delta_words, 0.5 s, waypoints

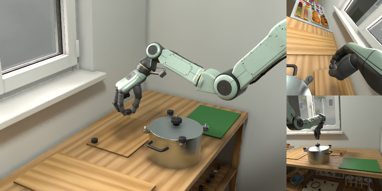R -47 674 1516, -1 100 1, -93 -1 -37, 21, tips 20 35 148, 31 75 150, 8 75 149, -13 52 67. Base. Camera 1662, 1 37 93, 100 -2 0

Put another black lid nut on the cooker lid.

R right 54 down 4 near 14 ccw 36 tipright 1 close 15t500509498i499494498m501496499r500500500 B500500500
